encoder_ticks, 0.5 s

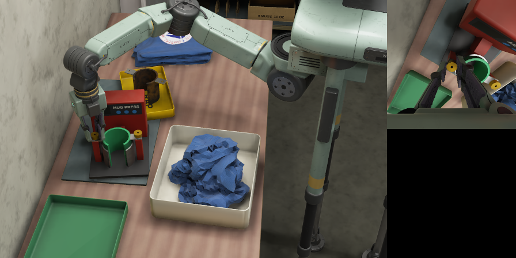R joints 12 110 -89 81 -71 94 115, 717 290 127, 0 0 -100, -70 -72 0, 21. Torso joints 502. Base. Camera 31 1442 1354, 24 -69 -68, -95 -30 -2
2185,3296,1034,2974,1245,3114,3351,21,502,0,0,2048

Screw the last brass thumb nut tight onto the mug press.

2185,3315,1012,2975,1267,3096,3578,0,502,0,0,2048
